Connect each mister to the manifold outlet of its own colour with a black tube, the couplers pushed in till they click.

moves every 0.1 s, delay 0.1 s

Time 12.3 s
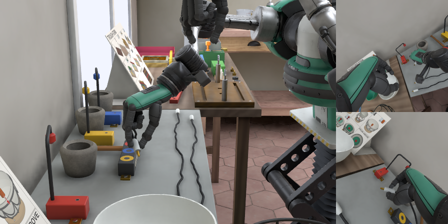C518 R483591487480597486412476459003t516535624i516560626m507545565r490543558l478542552e524533588 L517530469500600500599500511015t515474625i515432625m506456575r490460566l479461559e578541424

R505496517514491509500
R505498518515491509500
R505499518515491509500
R505500517514492509500t501507498l501499501
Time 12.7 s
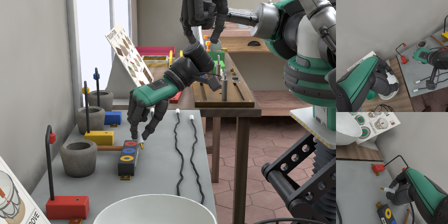C518 R485589495468595502422475443003t516535624i516560626m507545565r490543558l478542552e525527590 L517530469500600500599500511015t515474625i515432625m506456575r490460566l479461559e578541424

R504500517514492509500
R503502518514491509500
R502503518515491508500
R501505517515491508500
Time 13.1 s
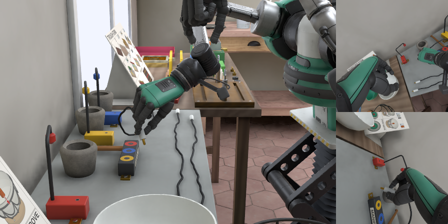C518 R486590504453587517435479427003t516534624i516560626m507545565r490543558l479541553e526521593 L517530469500600500599500511015t515474625i515432625m506456575r490460566l479461559e578541424

R498507516514492509500
R495509514514492509500
R492510512514491509500
R489511509514491509500
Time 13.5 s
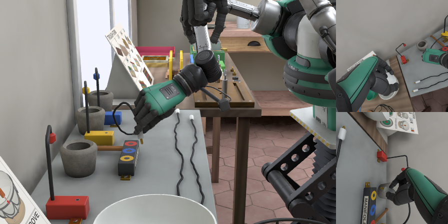C518 R483593510440575527447488416003t516534624i516560626m507545565r490543558l479541553e527519593 L517530469500600500599500511015t515474625i515432625m506456575r490460566l479461559e578541424

R488513507514491509500
R489513505513492508500e497510496
R491510504510494506500e496512500
R494506503507496504500e497508500
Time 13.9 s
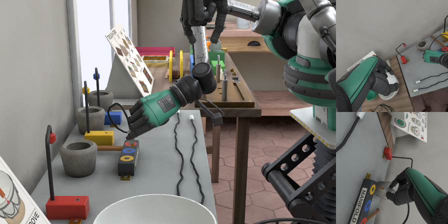C518 R479598513429562532457498410003t516534624i516560626m507545565r490543558l479541553e526521592 L517530469500600500599500511015t515474625i515432625m506456575r490460566l479461559e578541424

Re499504500
R500500501
hold
hold
